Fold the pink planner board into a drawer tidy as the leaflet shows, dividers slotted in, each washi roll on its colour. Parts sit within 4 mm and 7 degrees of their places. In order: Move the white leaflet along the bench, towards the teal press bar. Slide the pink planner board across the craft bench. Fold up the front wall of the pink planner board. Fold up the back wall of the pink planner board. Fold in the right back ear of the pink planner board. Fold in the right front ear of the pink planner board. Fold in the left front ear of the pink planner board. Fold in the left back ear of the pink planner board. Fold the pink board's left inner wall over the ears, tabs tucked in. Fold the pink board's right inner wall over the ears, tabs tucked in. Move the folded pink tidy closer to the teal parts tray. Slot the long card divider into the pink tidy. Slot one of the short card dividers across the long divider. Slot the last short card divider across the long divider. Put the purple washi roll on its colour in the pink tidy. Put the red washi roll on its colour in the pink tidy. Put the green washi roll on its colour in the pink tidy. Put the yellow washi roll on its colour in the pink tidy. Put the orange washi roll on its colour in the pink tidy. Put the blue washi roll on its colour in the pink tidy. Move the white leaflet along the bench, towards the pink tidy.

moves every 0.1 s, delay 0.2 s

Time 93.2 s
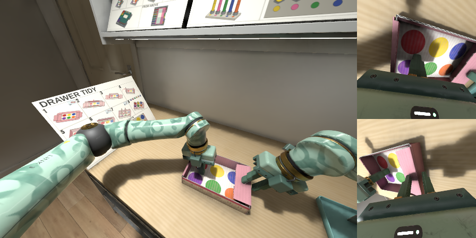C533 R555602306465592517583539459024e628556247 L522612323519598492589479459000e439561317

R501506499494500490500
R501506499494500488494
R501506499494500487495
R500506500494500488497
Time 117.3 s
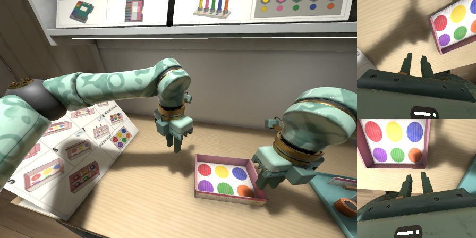C533 R556585296500600500599500517024e617519258 L492576322500600500570500429024e422530314

R482508500500467500500 L464471493
R481508501501467500500 L463471492
R481509501501467500500 L463471492
R483510501500467500500 L463471493
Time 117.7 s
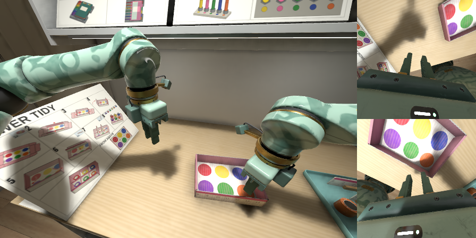C533 R548589296500600500577500563024e611519264 L477563319501600500570500429024e408524308

R485512500500467500500e488500512 L465473494500500501500
R487514500500467500500e488501511 L479483495
R491517500500469500500e491506510 L493494497
R495521501500480501500e496511508
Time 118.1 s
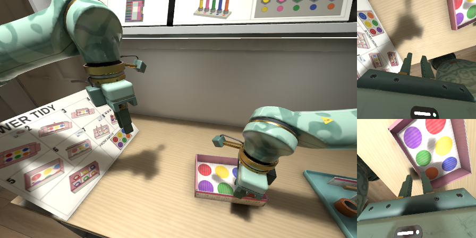C533 R541594297501600500537500593024e606520270 L462552317501600501570500429024e396519299

R497523501500491501500e497511507
R499521500e497511506
R500517499500500500476 L499499499
R500510499
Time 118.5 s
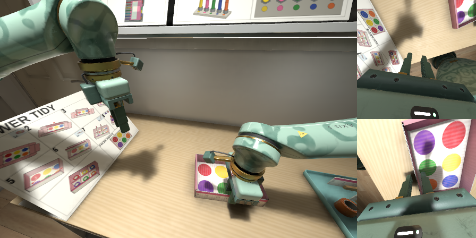C533 R538603297500600500512500599024e603523274 L462552316500600500570500429024e394518298

hold
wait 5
L501499500
hold
hold
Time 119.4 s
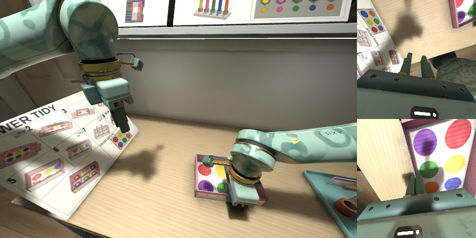C533 R538606297500600500512500599001e602526276 L461552316500600500570500429024e394518298

hold
R502485500
R506470503
R517471510500501500500
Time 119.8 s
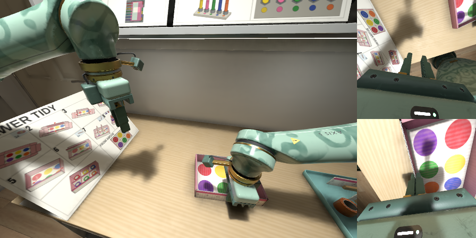C533 R538606297500600499512501599001e602526276 L462552317500600500570500429024e395518298

R527483516500502500500
R534494520500503500500 L500500500
R535499521500503500500
R535500521500503499500
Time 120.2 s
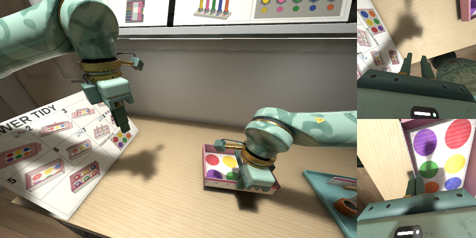C533 R547596303499600500514500599001e607521270 L462551317500600500570500429024e395518298

R535500521501503499500
R535500522501503499500
R534501521
R530506518500502500500
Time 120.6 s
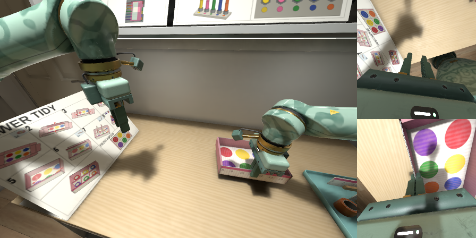C533 R562596312500600500518500598001e613522265 L462552317500600500570500429024e395518298

R525511515
R515517509
R507519504
R502517501
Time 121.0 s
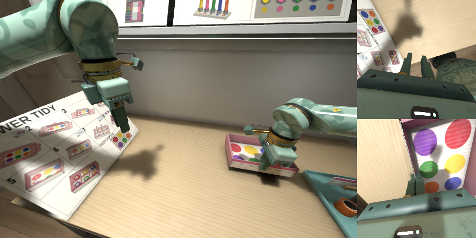C533 R573599319499600499521501598001e615525263 L462552317500600500570500429024e395518298

R500513500501500499523
R500507500
hold
hold
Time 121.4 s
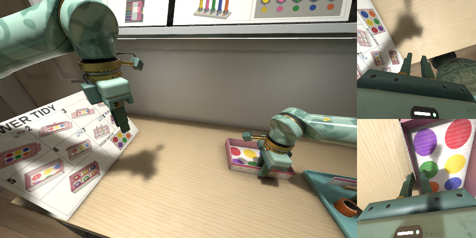C533 R575607320500600500521500598024e615529264 L462552317500600500570500429024e395518298

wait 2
R503477498
R508456496
R521455491
R535466485
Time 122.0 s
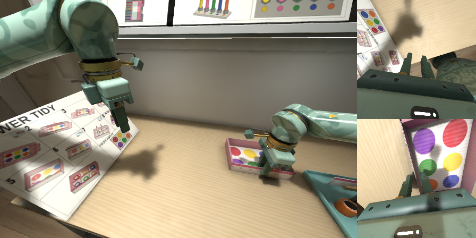C533 R576604320500600500521500598024e615527263 L462552317500600500570500429024e394518298

R545481482
R550491481e518499466
R552497480e518507467
R551498480e518513466
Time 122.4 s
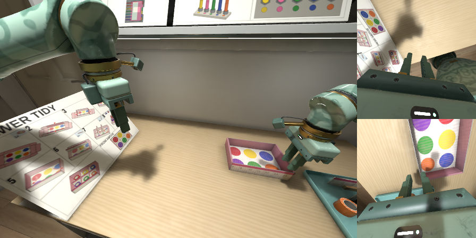C533 R592589314500600501520500598024e622522251 L462552317500600500570500429024e394518298

R552499479e516517468
R552499479e513517471
R552500479
R552500480e508514476 L500499500
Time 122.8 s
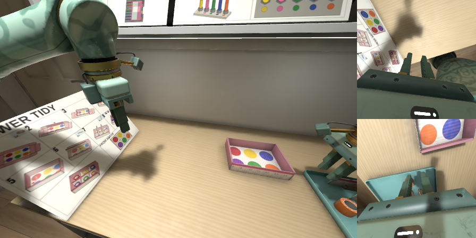C533 R611588307499600501520499598024e630527237 L461551316500600500570500429024e394518298

R550501480499501499500e506513480
R546502481
R540502484
R536502486
